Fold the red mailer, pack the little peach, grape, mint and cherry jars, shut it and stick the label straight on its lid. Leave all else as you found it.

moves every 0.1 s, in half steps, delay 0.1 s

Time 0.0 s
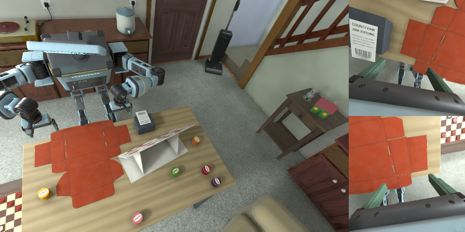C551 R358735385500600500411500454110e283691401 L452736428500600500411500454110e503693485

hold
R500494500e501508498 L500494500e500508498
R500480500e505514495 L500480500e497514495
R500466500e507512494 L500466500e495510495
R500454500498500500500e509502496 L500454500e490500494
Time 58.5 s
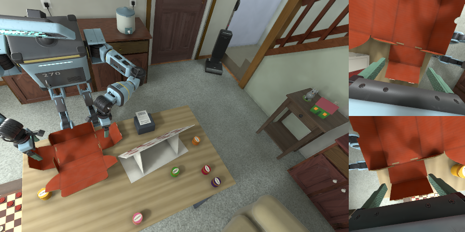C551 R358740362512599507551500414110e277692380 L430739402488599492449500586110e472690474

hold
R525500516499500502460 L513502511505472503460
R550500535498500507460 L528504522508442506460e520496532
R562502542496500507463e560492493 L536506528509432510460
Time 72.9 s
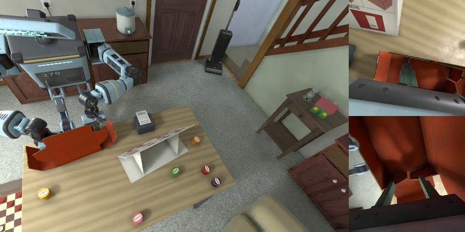C551 R368750369500600501544501410065e292694379 L429730391514595473414499449000e466683466

L565512593519502518500
L570520581518502516500e546504583
L579530569518502516500e539506583
L578546555517500516500e528514569
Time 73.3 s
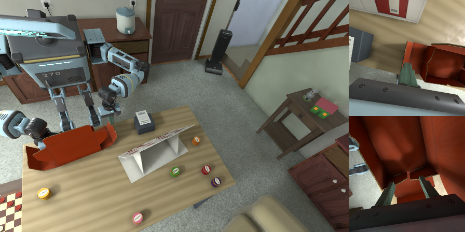C551 R368750369500600501544501410065e292694379 L444733410501599485414493450000e478685484

L566566543516500515500
L539590525511500510500
L516598508507500504500
L504568501
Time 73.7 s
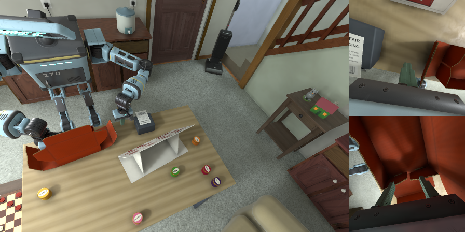C551 R368750369500600501544501410065e292694379 L455748419492599494415490449000e481690496

hold
L501504498500500500500
L501502498
L497504495500500502540
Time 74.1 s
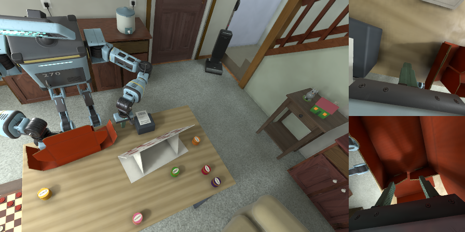C551 R368750369500600501544501410065e292694379 L455754419491599495415490449000e481693496

L473510482497500505500
L449514468494500508500
L436506460486498512500e490510478
L438496458476496518500
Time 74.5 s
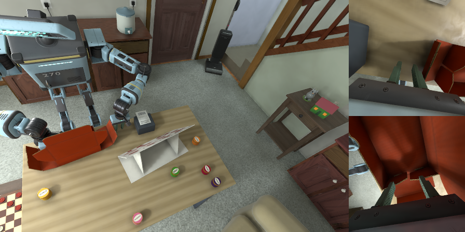C551 R368750369500600501544501410065e292694379 L448756414487599491415484449035e479695493

L449490459464494530500
L460488463454490538500
L462490462449486542500
R500528500500500500500 L459492459448482540500
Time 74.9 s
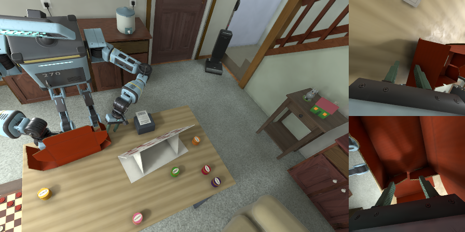C551 R369750369500600500543500410064e292694379 L437753406468587462425452454040e480699498

L453490454452478529500
L450490451460476514500
L451496454472478497500
L459496459483480484500
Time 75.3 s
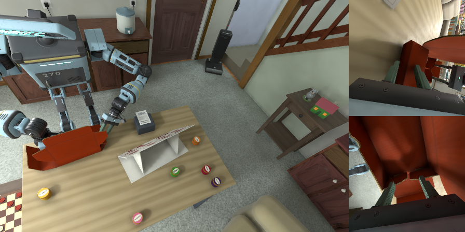C551 R369750369500600500543500410064e292694379 L427750397464563431441427464040e479707505

R498528500 L466498463492480475500e465552457
L473508468503484462500
L480518476516490449500
L488526484528496439500
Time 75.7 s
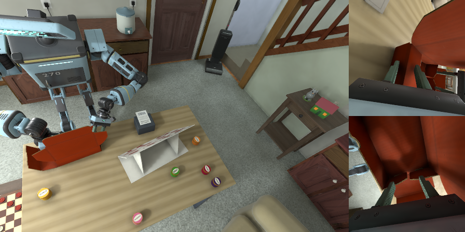C551 R369750369500600500543500410064e292694379 L420751390491569428427446457040e471717491

L496532491534498438500
L496540493536500439500e446480400
L497538495533500444500e447480412
L499524496520500466500
